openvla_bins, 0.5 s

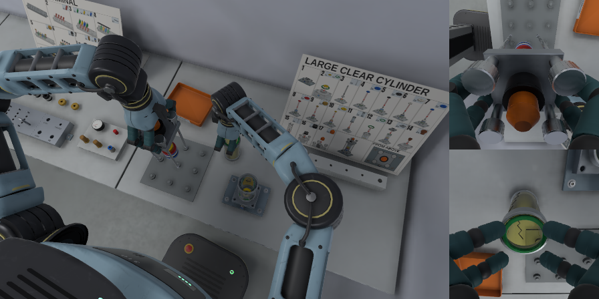R 21 -33 832, 5 38 93, -35 88 -34, 32, tips 19 -24 109, 19 24 109, -19 24 109, -19 -24 109. L -151 -43 608, 5 37 93, 35 -88 34, 69, tips 18 42 131, 19 -43 131, -19 -43 131, -19 42 131. Base. Camera 886, -5 -38 -93

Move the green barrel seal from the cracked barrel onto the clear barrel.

128 129 133 128 128 128 77 128 128 128 128 128 128 128 128 128 128 128 128 128 128 128 128 128 128 123 128 128 128 128 128 128 128 128 128 128 128 128 128 128 128
